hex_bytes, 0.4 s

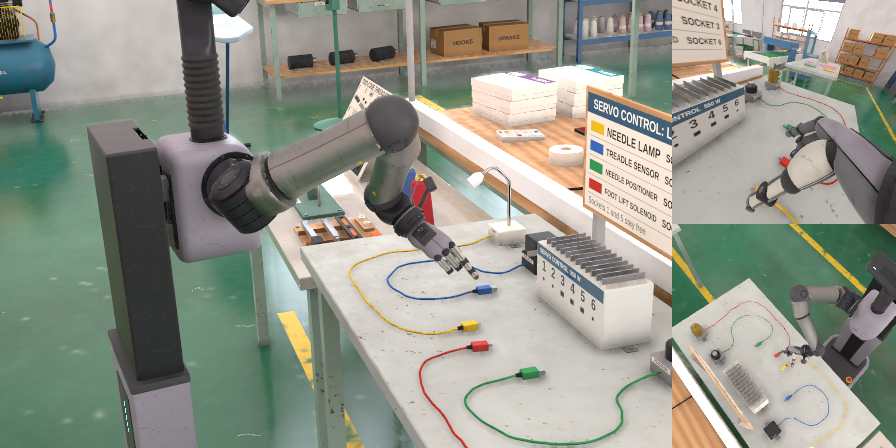R 199 685 1648, 59 79 18, 31 -1 -95, 61, tips 13 -11 103, 13 89 104, 5 36 63, -8 34 55. Base. Camera 820, -2 34 94, 100 6 0

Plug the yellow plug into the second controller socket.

7D27FB7F47FC7B881F3F3800800800800800800800800800800800800800800800
